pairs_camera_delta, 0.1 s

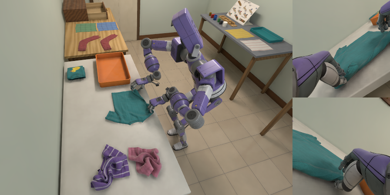R -93 -60 1470, -52 69 50, -81 -21 -55, 31, tips 15 24 124, 21 70 125, 4 70 125, -12 71 121. L 34 89 1329, -34 72 60, 90 6 44, 0, tips 17 -37 125, 22 -51 126, 5 -48 126, -12 -48 122. Base. Camera 1034, 5 -70 -71

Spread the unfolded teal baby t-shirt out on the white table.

R: position x=+2 y=-2 z=-1 grip=-1 thumb thumb_x=+0 thumb_y=+0 thumb_z=+0 index index_x=+0 index_y=+1 index_z=+0 middle middle_x=+0 middle_y=+0 middle_z=+0 ring ring_x=+0 ring_y=-1 ring_z=+0 | L: thumb thumb_x=+3 thumb_y=-37 thumb_z=-19 index index_x=-4 index_y=+23 index_z=-11 middle middle_x=+0 middle_y=+11 middle_z=-6 ring ring_x=+0 ring_y=+0 ring_z=+0 | base forward=+0 left=+0 turn_left=+0.0
